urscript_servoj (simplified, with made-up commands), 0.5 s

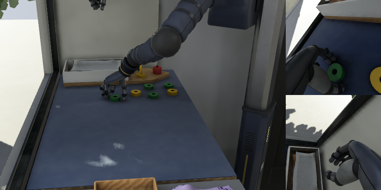R joints 94 -17 -84 49 57 -77 61, 623 195 1293, 0 0 -100, 99 13 0, 20, tips 15 29 124, 21 64 125, 4 65 125, -13 65 121, -28 66 109. L joints -1 64 -40 111 9 -49 73, 414 355 950, 0 0 -100, -98 -21 0, 64, tips 15 -7 125, 24 -86 126, 7 -86 125, -10 -41 65, -21 -39 59. Torso joints 935. Base. Camera -416 1414 1544, 50 -77 -40, -84 -55 1
right: servoj([1.6320, -0.3038, -1.4665, 0.8527, 0.9945, -1.3428, 1.0689])
right: rq_move(202)
right: set_thumb([0.015, 0.029, 0.124])
right: set_index([0.021, 0.064, 0.125])
right: set_middle([0.004, 0.065, 0.125])
right: set_ring([-0.013, 0.065, 0.121])
right: set_little([-0.028, 0.066, 0.109])
left: servoj([-0.0153, 1.1102, -0.6910, 1.9402, 0.1603, -0.8628, 1.2694])
left: rq_move(85)
left: set_thumb([0.015, -0.007, 0.125])
left: set_index([0.024, -0.086, 0.126])
left: set_middle([0.007, -0.086, 0.125])
left: set_ring([-0.010, -0.041, 0.065])
left: set_little([-0.021, -0.039, 0.059])
set_torso([0.935])
set_base([0.000, 0.000, 0.0000])

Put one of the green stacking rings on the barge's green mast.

right: set_little([-0.027, 0.066, 0.109])
left: rq_move(148)
left: set_thumb([0.015, -0.018, 0.125])
left: set_index([0.024, -0.073, 0.126])
left: set_middle([0.006, -0.073, 0.125])
set_base([0.000, 0.000, -0.0003])
